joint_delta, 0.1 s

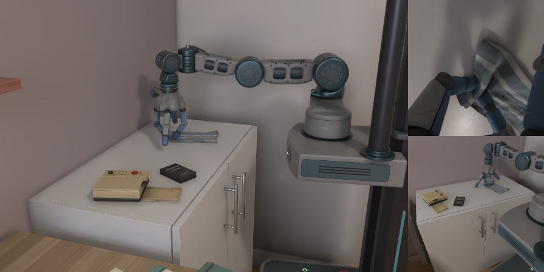R joints 92 -97 83 7 -33 90 -149, 588 -84 18, 0 0 -100, -99 -12 0, 8, tips 0 -12 158, 124 0 138, 0 15 157, -124 0 138. Torso joints 535. Camera 196 1298 506, 18 -93 -33, -98 -19 -1

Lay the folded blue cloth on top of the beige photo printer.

R504497504499498499501492t500505500i500500500m500496501r500500500
